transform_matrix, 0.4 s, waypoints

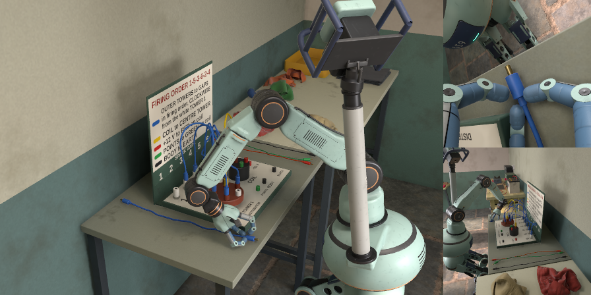R 254 214 10, -56 -36 -75, 63 41 -66, 18, tips 0 -19 133, 15 8 132, -13 8 131. Base. Camera -289 1432 1048, 41 -78 -47, -88 -47 0
matrix: -0.543 0.629 -0.555 0.254 0.839 0.405 -0.362 0.214 -0.003 -0.663 -0.749 0.010; gripper: 0.018; thumb: 0.000 -0.019 0.133; index: 0.015 0.008 0.132; middle: -0.013 0.008 0.131
base: 0.000 0.000 0.000

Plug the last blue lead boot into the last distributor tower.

matrix: -0.535 0.628 -0.564 0.253 0.845 0.398 -0.358 0.210 0.000 -0.668 -0.744 0.007; gripper: 0.012; thumb: 0.000 -0.014 0.133; index: 0.012 0.007 0.133; middle: -0.012 0.007 0.133
